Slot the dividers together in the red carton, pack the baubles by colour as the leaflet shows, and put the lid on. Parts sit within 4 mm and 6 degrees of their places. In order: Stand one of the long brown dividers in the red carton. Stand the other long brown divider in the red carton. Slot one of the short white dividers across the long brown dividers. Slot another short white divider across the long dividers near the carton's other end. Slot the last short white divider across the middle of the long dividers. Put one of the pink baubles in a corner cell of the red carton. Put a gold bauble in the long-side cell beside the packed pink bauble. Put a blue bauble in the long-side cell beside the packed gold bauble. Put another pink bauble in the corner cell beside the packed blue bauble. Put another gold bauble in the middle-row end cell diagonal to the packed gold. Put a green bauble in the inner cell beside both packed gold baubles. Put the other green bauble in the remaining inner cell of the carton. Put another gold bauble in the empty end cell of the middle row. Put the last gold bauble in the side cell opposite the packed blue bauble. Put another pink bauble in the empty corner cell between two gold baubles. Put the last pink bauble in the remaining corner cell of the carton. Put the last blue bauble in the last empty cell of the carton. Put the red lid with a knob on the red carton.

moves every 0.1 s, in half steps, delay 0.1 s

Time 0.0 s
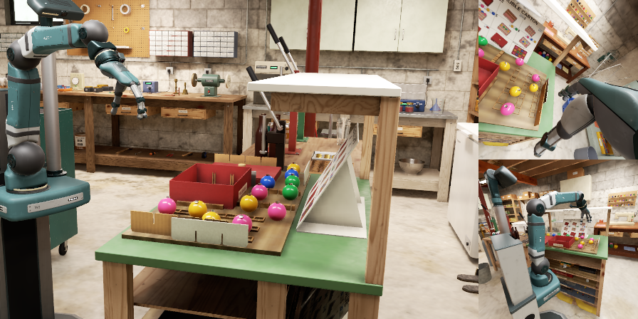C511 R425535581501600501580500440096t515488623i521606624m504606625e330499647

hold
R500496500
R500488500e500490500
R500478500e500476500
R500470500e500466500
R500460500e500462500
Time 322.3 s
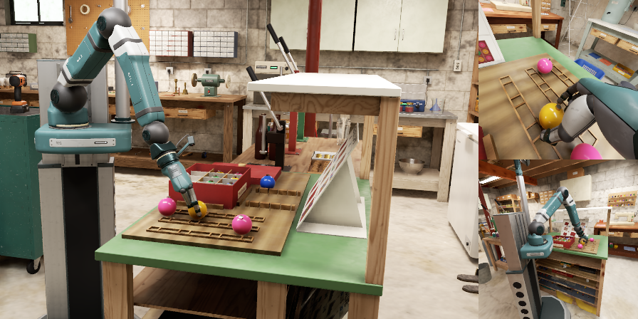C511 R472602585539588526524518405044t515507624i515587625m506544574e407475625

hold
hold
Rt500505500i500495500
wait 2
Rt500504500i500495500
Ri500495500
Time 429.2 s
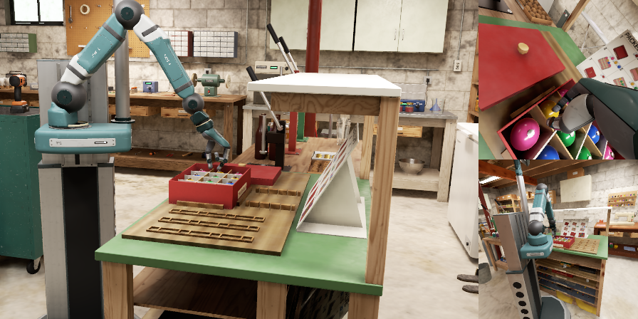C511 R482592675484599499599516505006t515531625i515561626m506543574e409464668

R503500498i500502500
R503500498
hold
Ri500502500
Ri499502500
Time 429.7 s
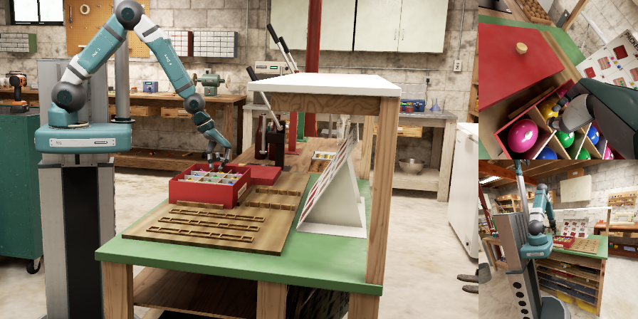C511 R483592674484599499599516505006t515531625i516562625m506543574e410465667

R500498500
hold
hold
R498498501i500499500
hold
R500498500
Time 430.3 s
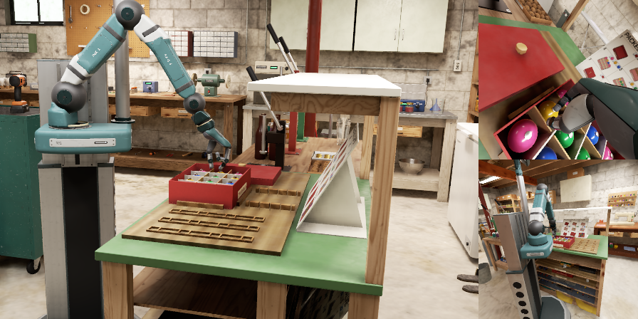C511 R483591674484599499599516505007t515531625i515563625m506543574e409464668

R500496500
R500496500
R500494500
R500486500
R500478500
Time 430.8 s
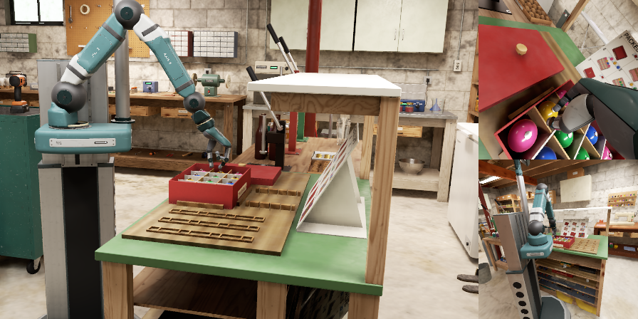C511 R483590674484599499599516505007t515531625i515562625m506543574e408463667

R507466496501502497500
R517456493500502493500
R529458485501504486500
R535466481500504481500
R535474484500504484500
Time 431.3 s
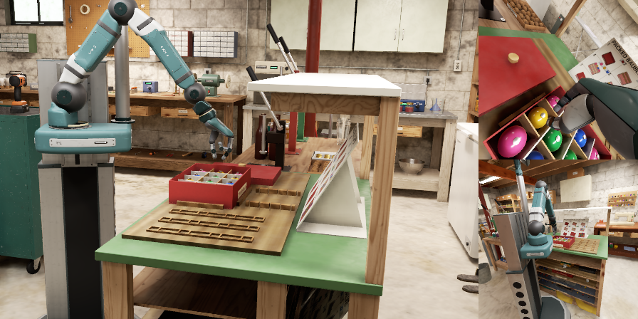C511 R488580672492600500600508502007t515531625i515562625m506543574e404460666

R528482488500502488500
R515492494499502491500
R504498495
hold
hold
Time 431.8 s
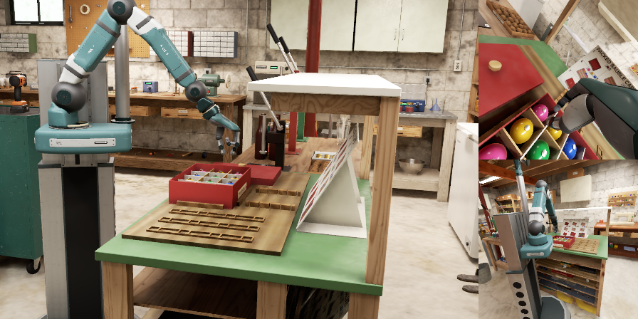C511 R493577670500600500600500501007t515531625i515562625m506543574e404460666

hold
Rt500499500i500502501m500500501
Rt499490502i500513503m499501510
Rt499475502i502528502m498513534
Rt500463499i502534499m497544548
Rt501466496i505531496m498558539
Rt501478496i505519496m500544518
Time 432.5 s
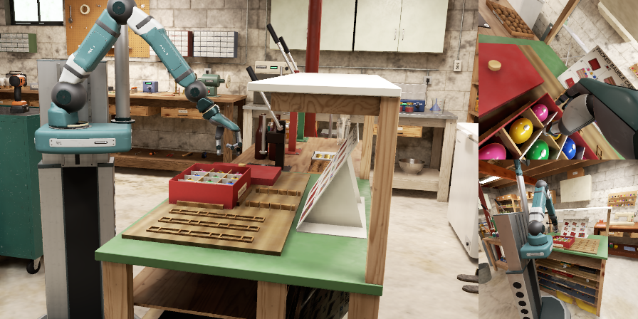C511 R493577670500600500600500501061t515503626i517592627m504566617e404460666

Rm501524502
Rm500512499
Rm500508500
hold
hold
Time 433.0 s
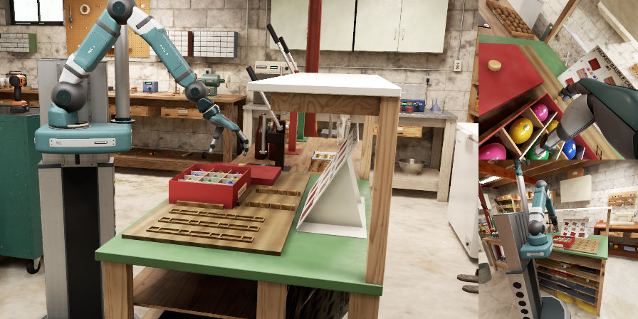C511 R493577670500600500600500501096t515488623i521606624m504606625e404460666

hold
B500500493
B500500479
B500500463
B500500449
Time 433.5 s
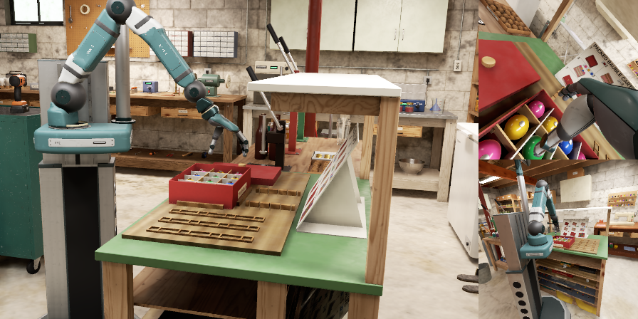C511 R492577662500600500600500495096t515488623i521606624m504606625e403460663

R499500498 B500500439
B500500433
B500500433
B500500437
B500500446
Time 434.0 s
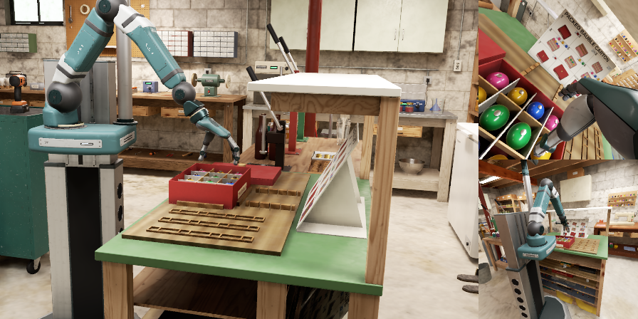C511 R484577629500600500596500471096t515488623i521606624m504606625e397460651

B500500458
B500500474
B501500490
R501498502 B508500499
B521500501
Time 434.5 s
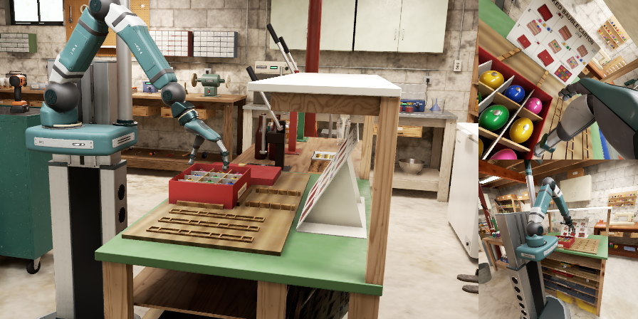C511 R479577617500600500593500463096t515488623i521606624m504606625e394460647

B534500501
R499502494 B545500500
B553500500
B559500500
B562500500
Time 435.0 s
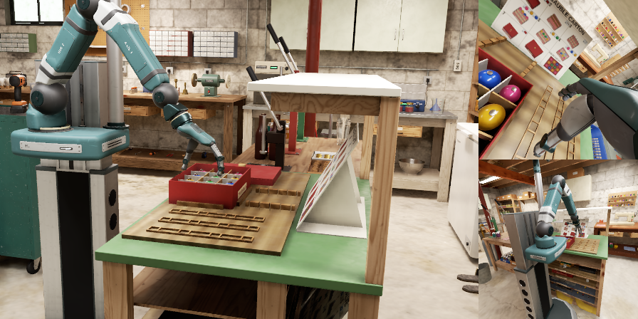C511 R474577592500600500593500463096t515488623i521606624m504606625e390460622

B560500500
B556500500
B549500500
B539500500
B526500500
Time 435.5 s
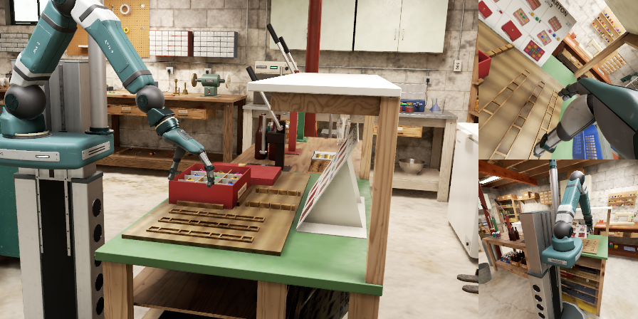C511 R469577564500600500593500463096t515488623i521606624m504606625e385460594

B513500500
B503500504
B499500514
B499500527
R500500500 B500500538
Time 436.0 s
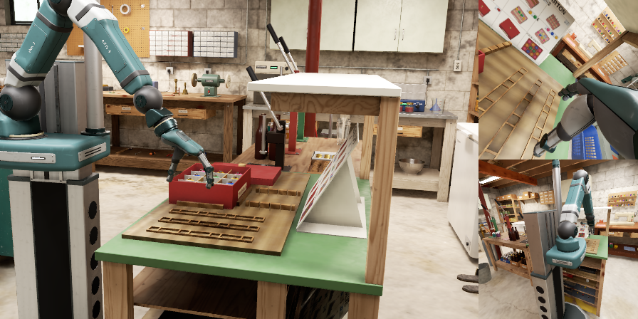C511 R471577566500600500594500467096t515488623i521606624m504606625e385460593

B500500549
R499500503 B500500558
B500500565
B500500570
R500498500500500500500 B500500575
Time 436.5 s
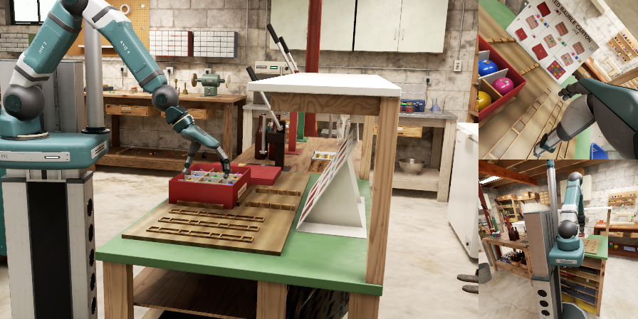C511 R480577596500600500599500489096t515488623i521606624m504606625e391460603

B500500577
R499500503 B500500576
B500500572
B500500567
B500500561
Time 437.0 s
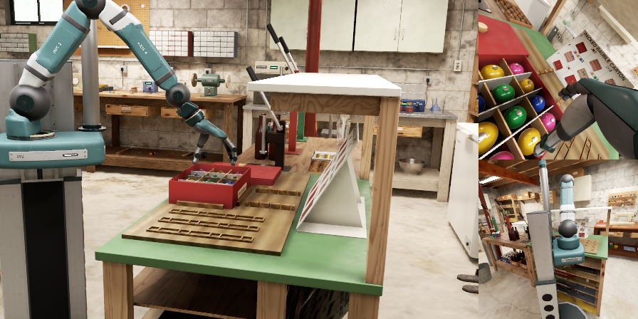C511 R482577636500600500599500517096t515488623i521606624m504606625e395460617

B500500553
R499498498 B500500544
B500500532
R501500497 B500500520
hold
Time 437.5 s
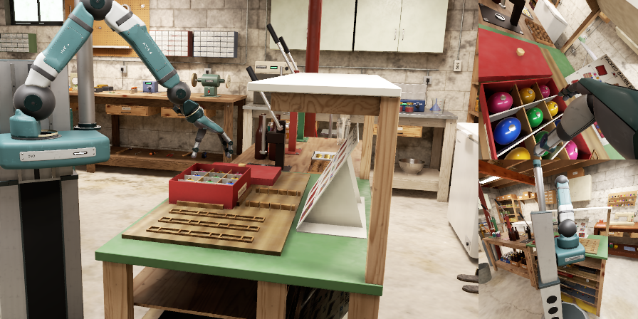C511 R478577656500600500595500531096t515488623i521606624m504606625e395460624

hold
hold
hold
hold
hold
hold
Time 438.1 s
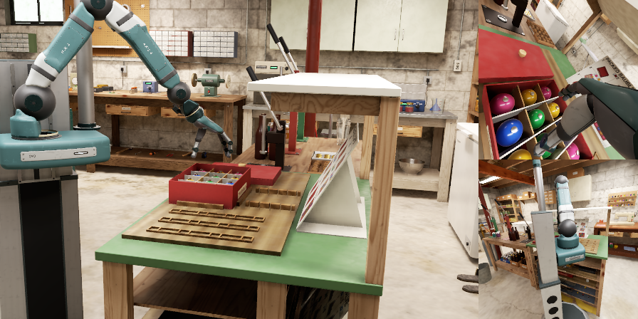C511 R479577656500600500595500531096t515488623i521606624m504606625e395460624

R506504515500498500500t500512502i500490502m500493500
R515508533500494500500t500517502i500483502m500488500
R524514553500490500500m500488500
R531520572500488500500t500511500i500489500m500488500
R534522585500488500500t500508500i500497500m500488500
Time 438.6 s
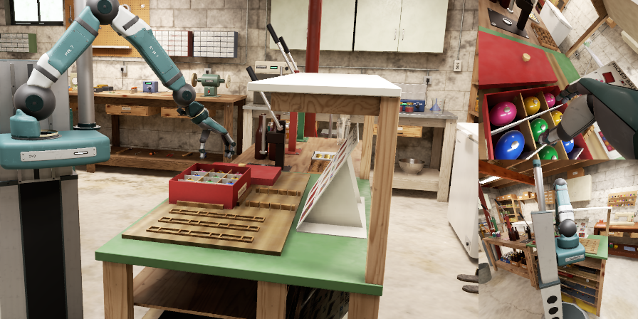C511 R484580667500600500593500537071t515505625i521589626m504593625e400465629

R536522588502488499500t500503500i500497500m500494500
R537522590502488499500t500503500i500496500m500495500
R537524590502488499500i500497500m500497500
R537524590502490499500t500498500i500501500m500499500
R537522590502490499500t500503500i500499500m500498500
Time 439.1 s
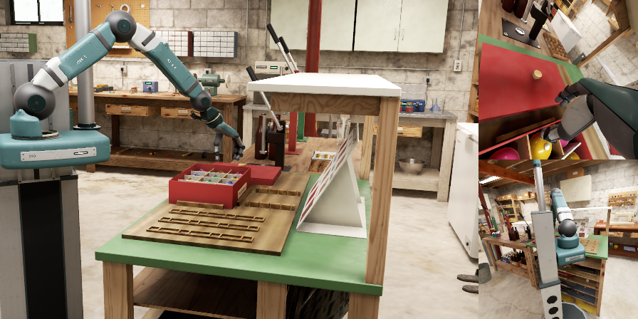C511 R494587691499600500588501547060t515509625i521585626m504584625e410479641

R536522588502490499500t500501500m500499500
R536522588502490499500t500502500
R537522585502492499500t500504500i500497500m500498500
R533520580502492499500t500501500i500499500m500499500
R525516562501494497500t500504500i500497500m500498500
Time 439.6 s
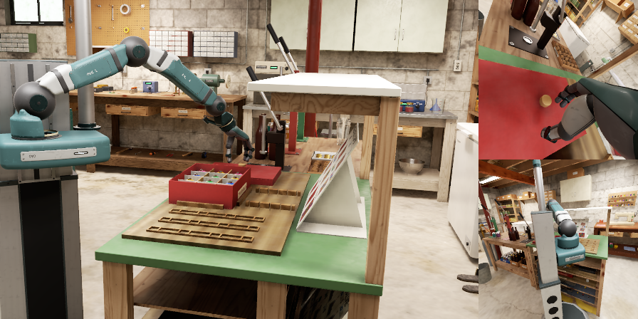C511 R504593714499600499584501555056t515512625i521583626m504583625e417498653

R516510542501496497500t500498500i500501500m500501500
R508504521
hold
hold
R500500500
R500500500500500500500
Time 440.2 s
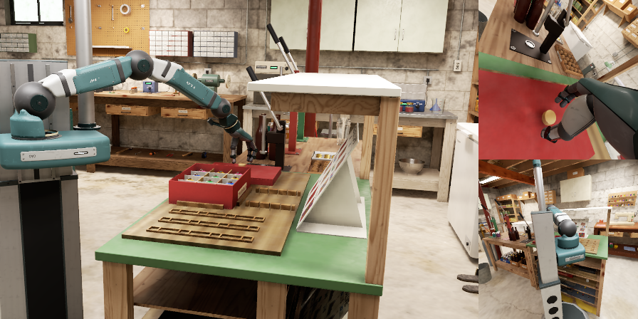C511 R506594720500600500583500556058t515510625i521583626m504583625e418505655

hold
hold
R501508502t500503500i500496500m500495500
R502516503
R501520502i500496500m500495500
R500518500t500503500i500495500m500495500
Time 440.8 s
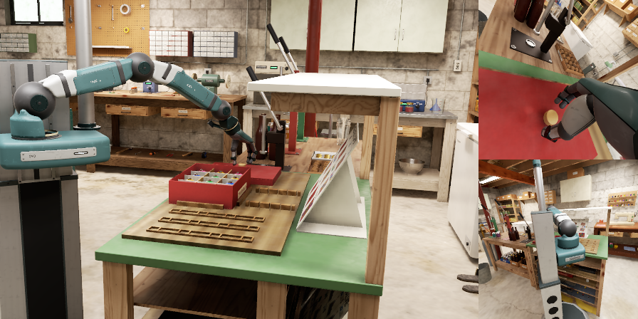C511 R506597720500600500583500556052t515513625i521580626m504579625e419507656

R500514500t500504500i500495500m500495500
R498512501i500494500m500495500
Rt500504500i500494500m500495500
Rt500505500i500494500m500495500
Rt500505500i500493500m500495500
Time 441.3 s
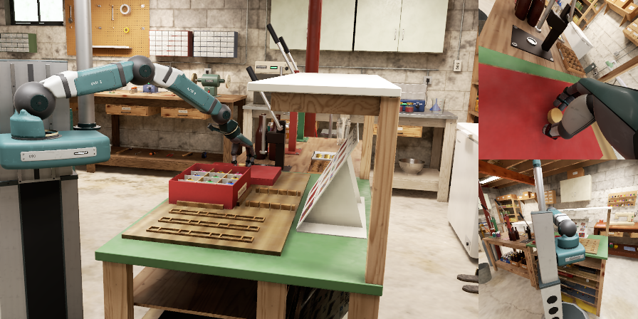C511 R506600720500600500583500556038t516518625i521571626m504571625e419509656

Rt499506500i500493500m500495500
Rt499506500i500493500m500495500
Rt500506500i500493500m500495500
Rt500507500i500493500m500495500
Rt500501499i500498499m500495499
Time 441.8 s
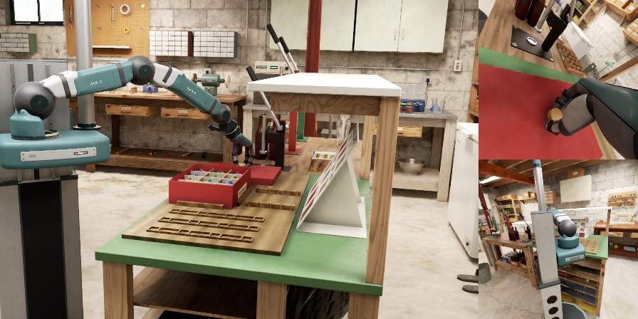C511 R506600720500600500583500556024t515524625i521562626m504564626e419509656

Rt500506498i500496498m500499499
Rt501511497i499493497m500498498
Rt501517496i499490497m500497498
Rt501517496i499490497
Rm500496499
Rt502515496
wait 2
R499482498
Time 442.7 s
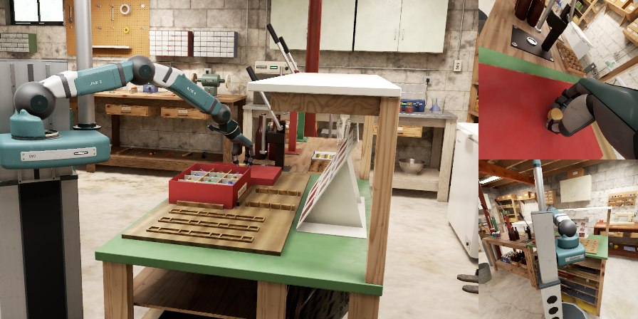C511 R506600720500600500583500556022t515526624i521562626m504564625e419509656

R501462497
R501438497
R499420498
R498412492
R498416480500502500500
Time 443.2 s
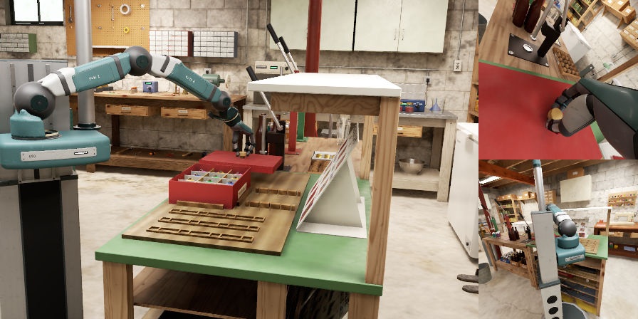C511 R506583719500600500583500556022t515526624i521562626m504564625e416498654

R498432457500506500500
R497452439500508500500
R497474439498508501500
R497490451499506503500
R498498473
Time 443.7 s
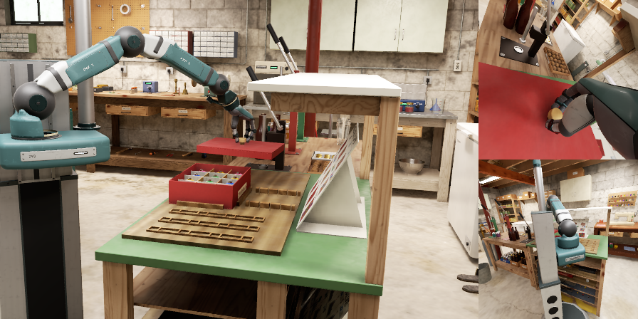C511 R505572706500600500586500551022t515526624i521562626m504564625e412485646

R499498491500502500500
R501498497
hold
hold
B499500499
B495500495
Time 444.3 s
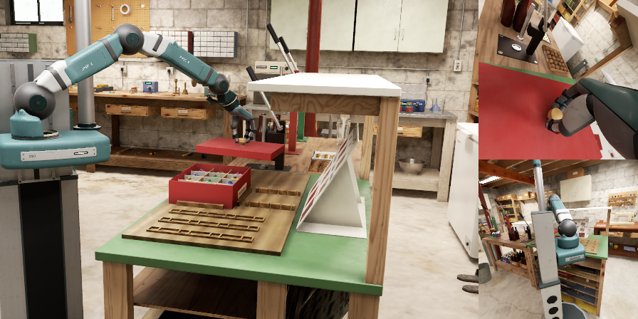C511 R505572705500600500586500550022t515526624i521562626m504564625e412485646

B489500489
B483500483
B478500477
R501498497t501514497i499489497m500495498 B473501471
B467501465
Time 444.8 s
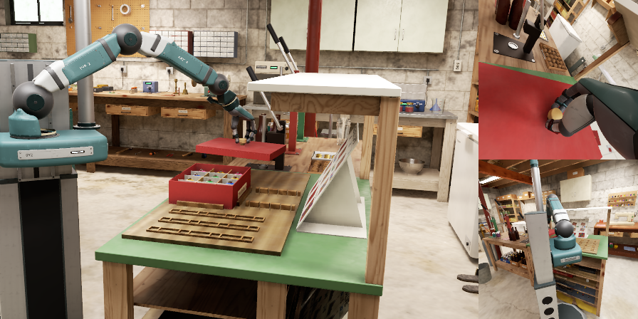C511 R506572703500600500589500545022t515526624i521562626m504564625e409485650

B462501461
B458502457
R499500498 B453502451
B449502448
B445503443
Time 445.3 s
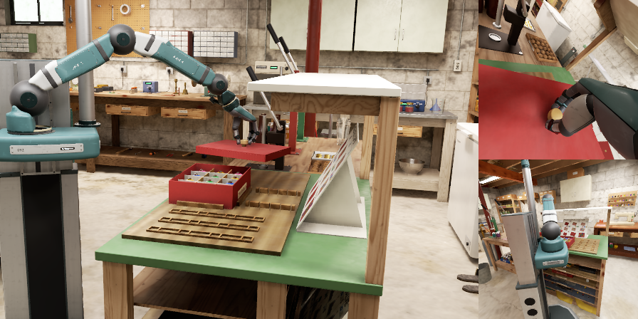C511 R508572695500600500596500530022t515526625i521562626m504564625e403485660

B441503438
B438504436
B435504433
B432504432
R500498500 B431505430
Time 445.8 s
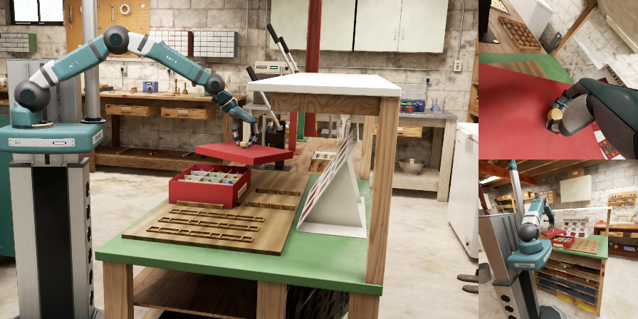C511 R507572684500600500600500505022t515526625i521562626m504564625e397485676

B429505426
B428505427
B427505426
R500500500 B427505425
B427505426
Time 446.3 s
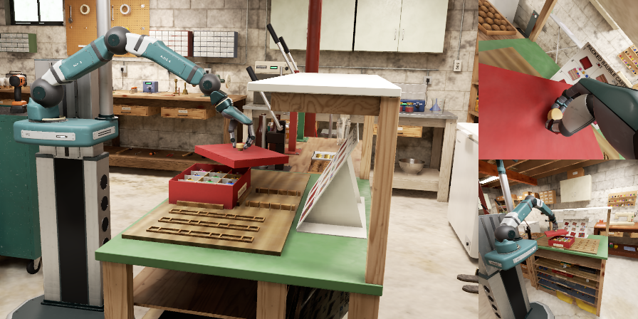C511 R503572672500600500597500477022t515526625i521562626m504564625e395485696

B428506426
Rt500515496 B429506426
B430505430
B432505433
B434505433
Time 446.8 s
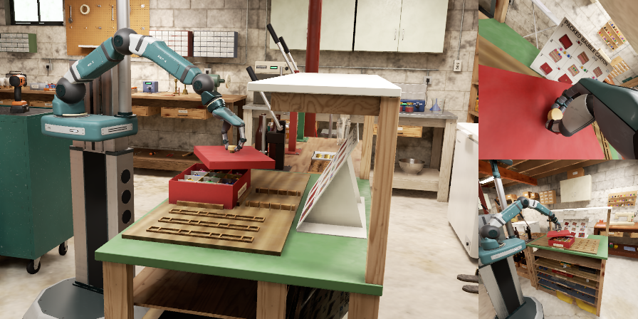C511 R496572662500600500587500451022t514526625i521562626m504564625e399485714

B437505437
B441504441
B444504444
B448503447
B452503453
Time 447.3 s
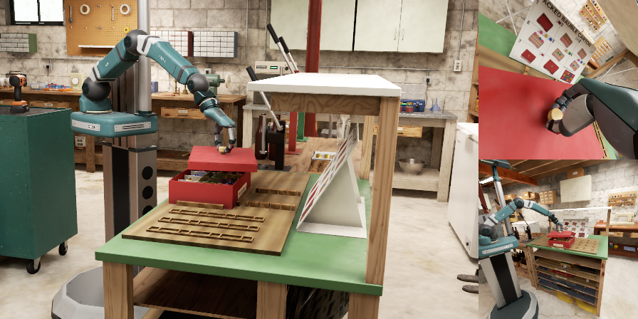C511 R488572655500600500572500431022t514526625i521562626m504564625e406485729

R500500500 B457503457
B461502462
R500498500 B466502469
B471502474
B477501480
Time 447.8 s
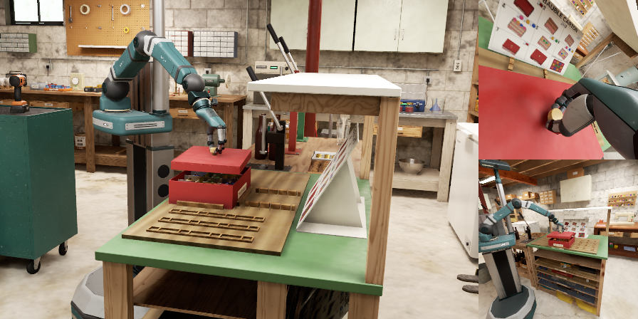C511 R482572651500600500560500420022t514526625i521562626m504564625e412485737

B483501487
R501500502 B488501491
B493501495
hold
hold
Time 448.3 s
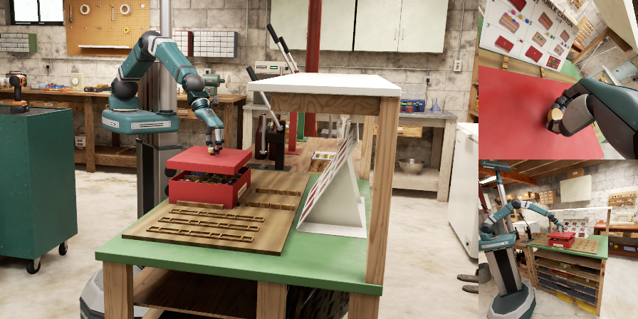C511 R482572651500600500557500418022t514526625i521562626m504564625e415485739

hold
R500498500
hold
hold
hold
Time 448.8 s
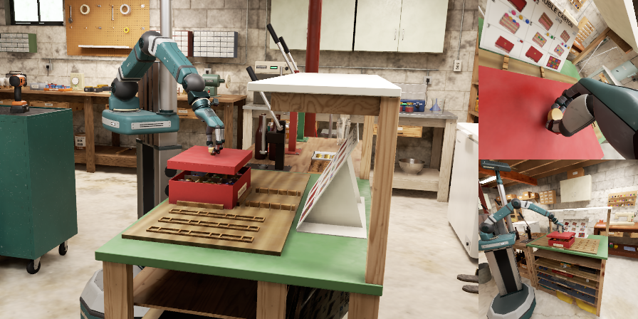C511 R482572651500600500557500418022t514526625i521562626m504564625e415485739

hold
hold
R501514497
R500530496499500498500t502515496
R500536496498502497500
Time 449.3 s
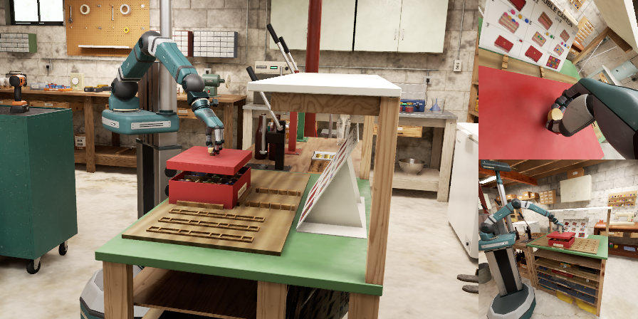C511 R481574651500600500557500418022t514526625i521562626m504564625e416486738

R501532497
R499518498
hold
hold
hold
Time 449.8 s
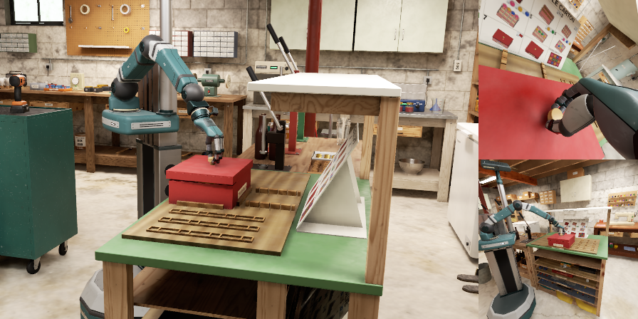C511 R481580650502600499556499417022t514526624i521562626m504564625e416489737

hold
R501498502
R503498501498498501500
hold
R501500502
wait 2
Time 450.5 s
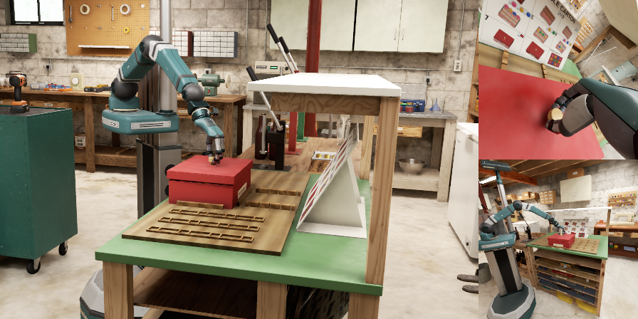C511 R482580650501600499557498418022t514526624i521562626m504564625e416489737

hold
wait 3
R498502501
R498504501
R500504500
R500504500
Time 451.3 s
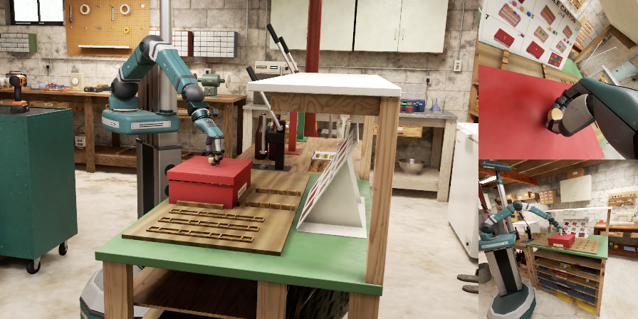C511 R482581650501600499557498418022t514526624i521562626m504564625e416489737

hold
R500502500
R500504500
R500506500
R498508501
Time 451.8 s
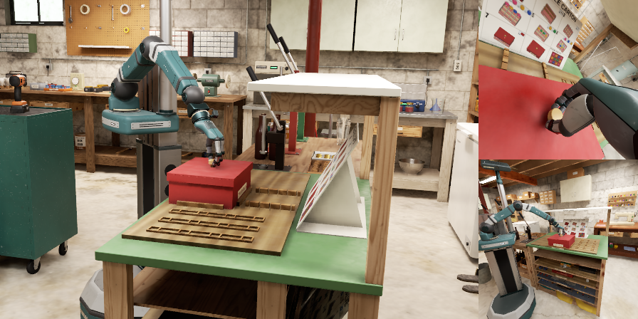C511 R482582650501600499557498418022t514526624i521562626m504564625e417490737

R498508501
R500508500
R500510500
R500510500
R498510501
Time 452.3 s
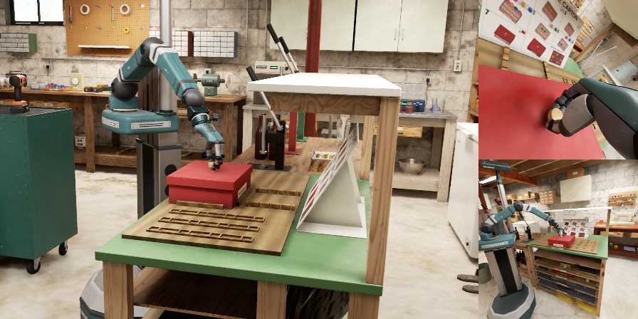C511 R482585650501600499557498418022t514526624i521562626m504564625e417491736

R499510503
R499508503
R500502500
hold
hold
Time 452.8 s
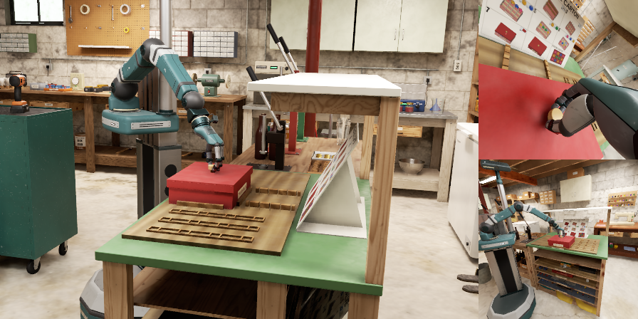C511 R482586650501600499557498418022t514526624i521562626m504564625e417492736

hold
hold
hold
hold
hold
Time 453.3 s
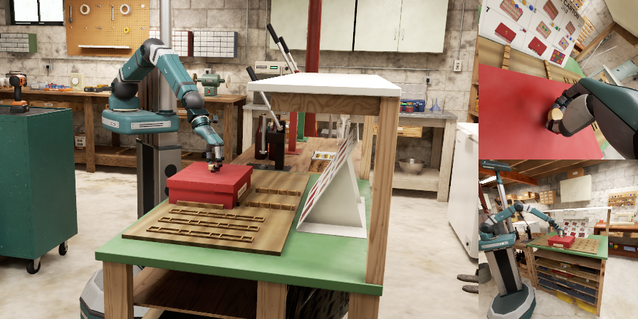C511 R482586650501600499557498418022t514526624i521562626m504564625e417492736

hold
hold
hold
hold
hold
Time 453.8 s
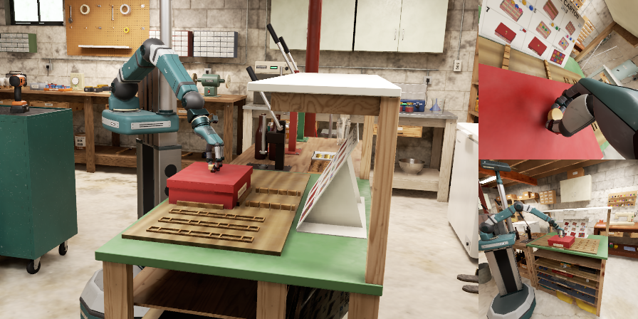C511 R482586650501600499557498418022t514526624i521562626m504564625e417492736

hold
hold
hold
hold
hold
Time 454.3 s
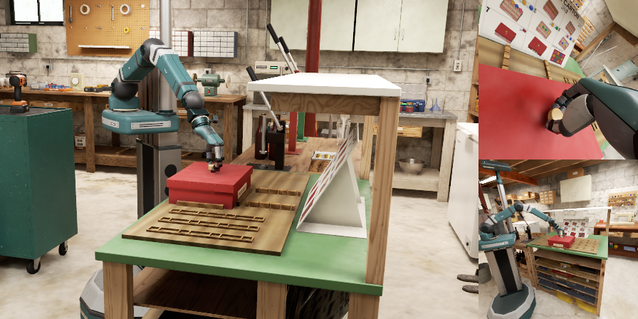C511 R482586650501600499557498418022t514526624i521562626m504564625e417492736

hold
hold
hold
hold
hold
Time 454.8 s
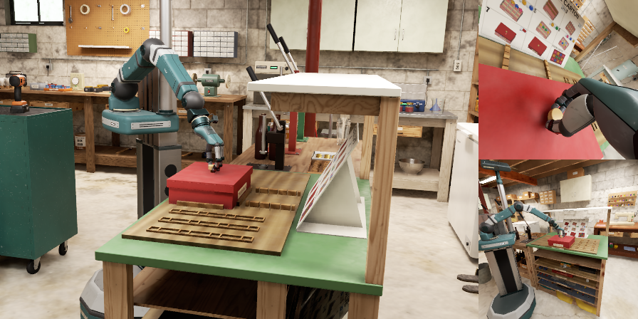C511 R482586650501600499557498418022t514526624i521562626m504564625e417492736

hold
hold
hold
hold
hold
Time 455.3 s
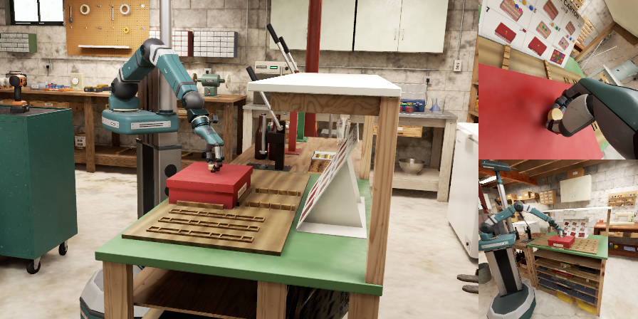C511 R482586650501600499557498418022t514526624i521562626m504564625e417492736

hold
hold
hold
hold
hold
